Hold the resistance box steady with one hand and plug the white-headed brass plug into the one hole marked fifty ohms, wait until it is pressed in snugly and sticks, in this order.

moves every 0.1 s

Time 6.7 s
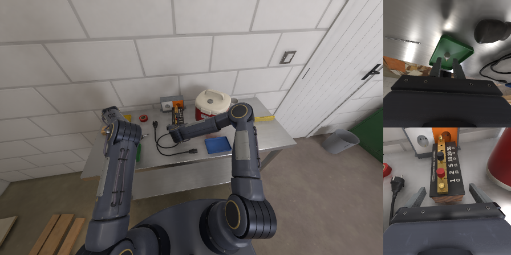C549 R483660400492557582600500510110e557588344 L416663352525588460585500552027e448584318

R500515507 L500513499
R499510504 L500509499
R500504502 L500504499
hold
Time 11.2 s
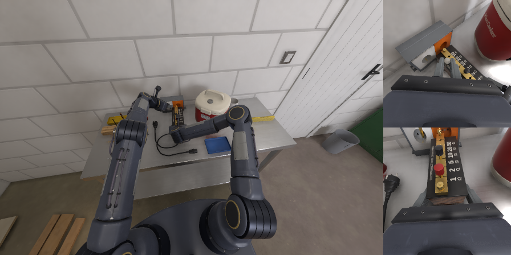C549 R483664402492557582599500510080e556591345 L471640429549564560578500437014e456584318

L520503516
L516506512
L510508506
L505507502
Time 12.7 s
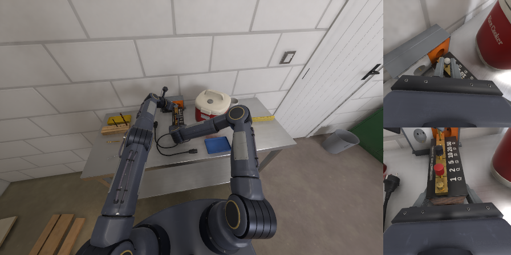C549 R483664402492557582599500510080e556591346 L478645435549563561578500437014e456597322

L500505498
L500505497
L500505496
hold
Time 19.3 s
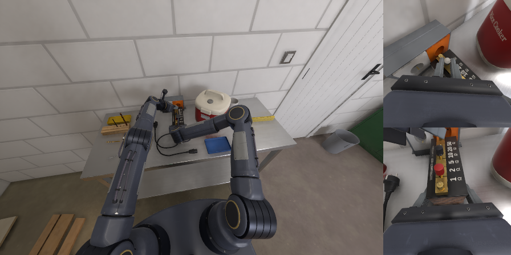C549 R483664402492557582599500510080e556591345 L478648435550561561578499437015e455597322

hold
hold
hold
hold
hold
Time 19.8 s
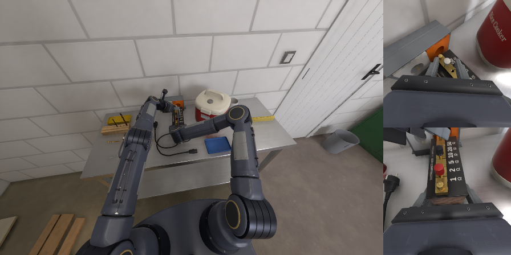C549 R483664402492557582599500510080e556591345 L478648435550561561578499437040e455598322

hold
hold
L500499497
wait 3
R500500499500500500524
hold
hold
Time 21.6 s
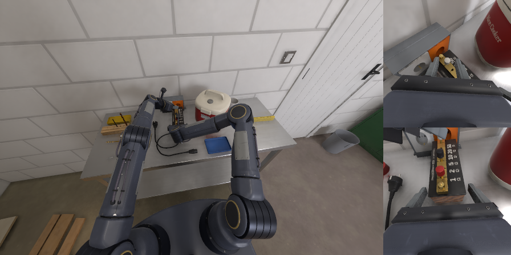C549 R483659400492557582599500510104e557588344 L476643433550561561578499437040e455591320

R501466479 L488464483
R501468479 L487466483
R501470480 L488470484
R502476482 L489476486
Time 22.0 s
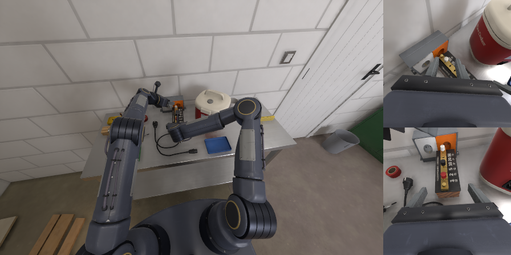C549 R484646392491557582599500510104e559578340 L471630426550561561578499437040e454576315

R501481485 L492480488
R501490492 L495489493
hold
hold
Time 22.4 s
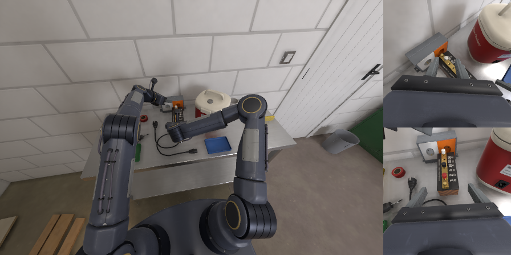C549 R484641388492557582599500510104e560574338 L469624424550561561578499437040e453571312

hold
R500499498 L500499498
hold
hold
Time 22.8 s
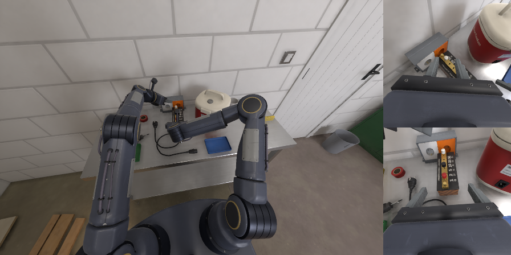C549 R485641388492557582599500510104e560574338 L469625424550561561578499437040e453571312

hold
hold
hold
hold
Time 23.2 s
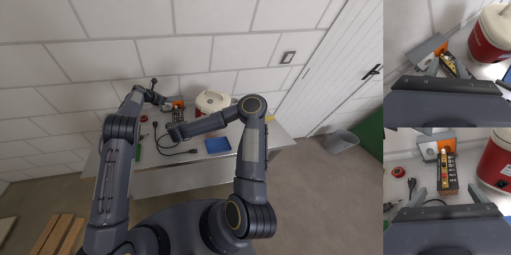C549 R485641388492557582599500510104e560574338 L469625424550561561578499437040e453571312

hold
hold
hold
hold
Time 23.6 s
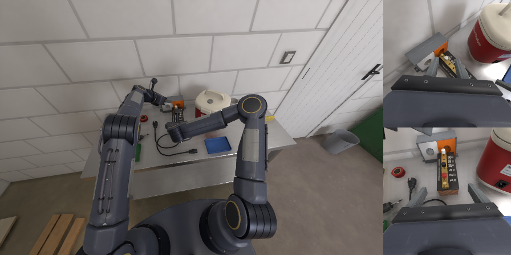C549 R485641388492557582599500510104e560574338 L469625424550561561578499437040e453571312

done
